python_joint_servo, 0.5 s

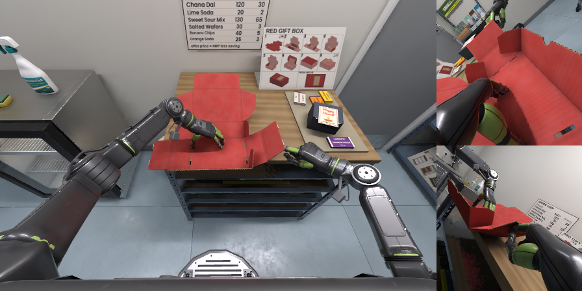R joints -4 35 6 96 102 -52 -72, 459 -264 892, 41 45 -79, 53 59 61, 0, tips 32 78 95, 28 109 122, 5 40 64, -9 37 59, -22 37 55. L joints 55 17 -55 59 84 -71 -64, 544 42 865, 2 -3 -100, 0 100 -3, 96, tips 15 13 122, 21 -104 125, 4 -106 125, -13 -107 121, -28 -104 102. Torso joints 475. Base. Head 0 52. Camera 94 -2 1437, 62 0 -78, -1 -100 0
right.servo_j([-0.068, 0.617, 0.106, 1.682, 1.785, -0.916, -1.249])
right.gripper.move(0.000)
right.move_thumb(0.032, 0.078, 0.095)
right.move_index(0.028, 0.109, 0.122)
right.move_middle(0.005, 0.040, 0.064)
right.move_ring(-0.009, 0.037, 0.059)
right.move_little(-0.022, 0.037, 0.055)
left.servo_j([0.961, 0.291, -0.953, 1.032, 1.464, -1.234, -1.124])
left.gripper.move(0.096)
left.move_thumb(0.015, 0.013, 0.122)
left.move_index(0.021, -0.104, 0.125)
left.move_middle(0.004, -0.106, 0.125)
left.move_ring(-0.013, -0.107, 0.121)
left.move_little(-0.028, -0.104, 0.102)
torso.move(0.475)
base.move(0.000, 0.000, 0.000)
head.move(-0.006, 0.901)

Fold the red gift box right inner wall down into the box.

right.servo_j([-0.043, 0.734, 0.008, 1.851, 1.593, -0.807, -0.908])
right.move_index(0.029, 0.111, 0.121)
right.move_middle(0.005, 0.040, 0.065)
right.move_ring(-0.009, 0.038, 0.059)
left.servo_j([0.952, 0.274, -0.968, 0.991, 1.457, -1.234, -1.152])
left.gripper.move(0.088)
left.move_thumb(0.012, 0.008, 0.123)
left.move_index(0.021, -0.105, 0.124)
left.move_middle(0.006, -0.101, 0.127)
left.move_ring(-0.013, -0.106, 0.121)
